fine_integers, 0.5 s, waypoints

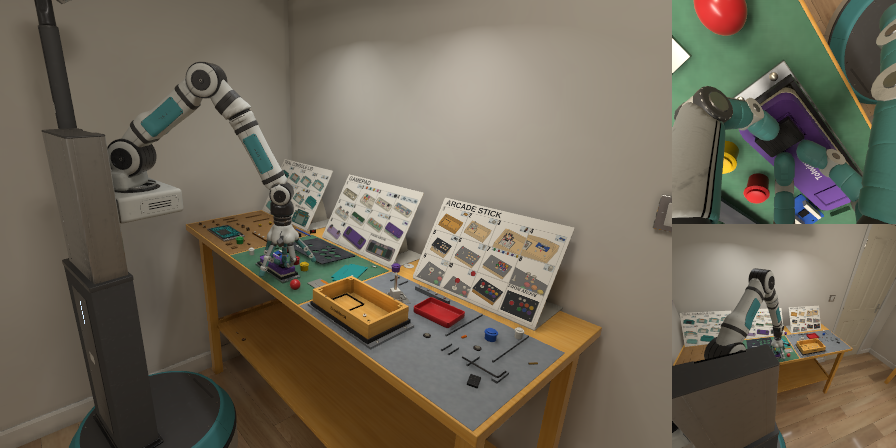R 372 -371 896, -1 0 -100, 13 99 0, 23, tips 0 -20 133, 102 -33 138, 11 15 133, -11 16 133, -102 -33 138. Base. Camera -423 -1377 1465, 69 66 -31, 69 -72 1
37201,-37060,89560,-2050,-31265,-49,2300,0,-2035,13266,10226,-3330,13785,1124,1550,13333,-1088,1559,13335,-10166,-3316,13814,0,0,0

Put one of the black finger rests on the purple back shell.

37184,-37053,89588,-2060,-31266,-51,2520,0,-2135,13266,10231,-3339,13778,1220,1647,13319,-1186,1656,13337,-10155,-3321,13822,-3,7,1
